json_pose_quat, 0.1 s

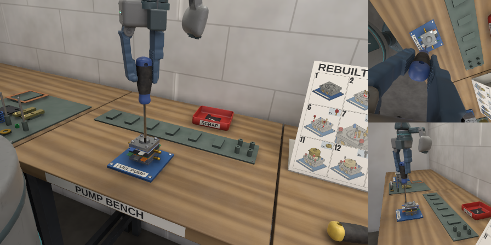R 411 -170 229, 0 0 -100, 71 -70 0, 31. Base. Camera -52 -417 372, 85 30 -43, 36 -93 7
{"arm": {"position": [0.411, -0.170, 0.229], "rotation": [0.001, -0.922, -0.387, -0.002], "gripper": 0.031}, "base": [0.000, 0.000, 0.000]}

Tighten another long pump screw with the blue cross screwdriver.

{"arm": {"position": [0.410, -0.156, 0.229], "rotation": [0.004, -0.796, -0.606, -0.006], "gripper": 0.023}}
